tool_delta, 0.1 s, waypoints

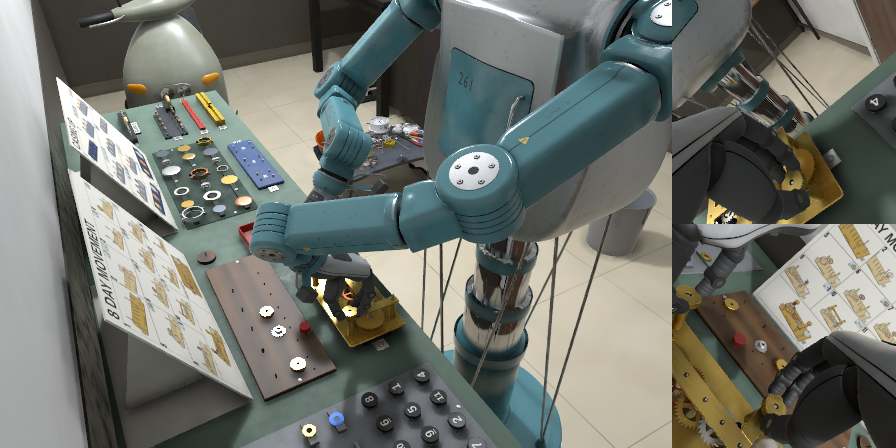R -67 635 759, 1 100 0, -77 1 -64, 17, tips 15 31 124, 24 63 125, 6 62 125. L -3 635 631, 0 100 1, -86 0 -51, 17, tips 17 -30 124, 24 -62 125, 6 -61 125. Base. Camera 717, -2 59 81, 100 4 0

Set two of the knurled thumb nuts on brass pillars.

R501500499500499533486t503511497i499494499m500496499 L500500500500501532485t498490497i498504499m500507497 B499500500
